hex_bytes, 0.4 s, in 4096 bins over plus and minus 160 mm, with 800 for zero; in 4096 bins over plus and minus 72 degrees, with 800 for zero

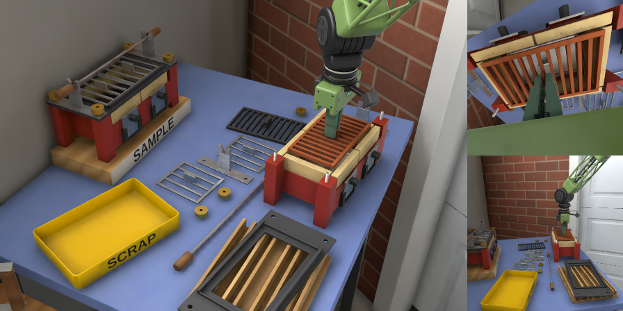R 211 680 966, 0 100 0, -57 0 -82, 5. Base. Camera 797, 1 60 80, 100 -1 0

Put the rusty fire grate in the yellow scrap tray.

7FD7FF61A800800800FFF800800800
